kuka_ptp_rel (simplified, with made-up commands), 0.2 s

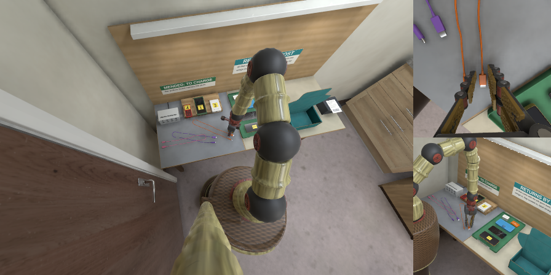R joints -10 45 25 105 0 6 117, 487 82 30, -1 0 -100, 96 -29 -1, 24. Torso joints 410. Base. Camera 36 202 1055, 35 5 -93, 14 -99 0

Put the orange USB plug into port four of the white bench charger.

PTP_REL {A1 -0.09, A2 0.96, A3 0.31, A4 -0.73, A5 -0.57, A6 -0.65, A7 0.67}
